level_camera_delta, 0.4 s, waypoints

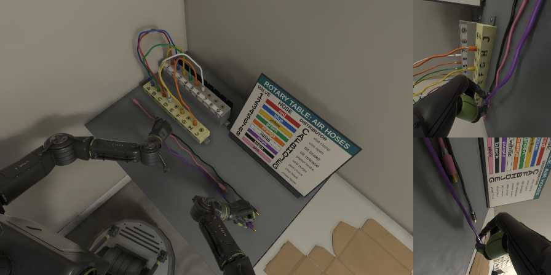R 164 986 112, 50 69 -52, 73 0 69, 2, tips 14 34 124, 16 57 125, 7 45 63, -10 41 57, -22 42 51. L -196 986 489, -49 69 54, -74 0 -68, 0, tips 12 -35 124, 22 -57 126, 6 -44 63, -10 -42 56, -22 -41 51. Base. Camera 1034, 1 91 42, 100 -1 0

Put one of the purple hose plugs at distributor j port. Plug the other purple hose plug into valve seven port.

R524441555508480511498t503517494i503482493m500500500r500502499l501499501 L469441490492480489500t509476491i499526487m500499499r500498499l500500500 B501500500
